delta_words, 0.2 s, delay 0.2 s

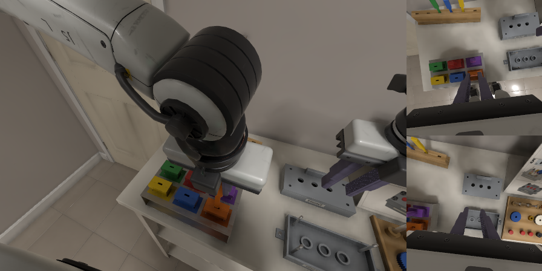R 286 314 181, 8 98 18, 92 0 -39, 34. L 32 306 175, 11 96 25, 92 -1 -39, 21. Base. Camera 502, 0 69 73, 100 0 0

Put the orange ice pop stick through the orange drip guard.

R right 0 tipaway 0 L down 4 close 5 B500500500
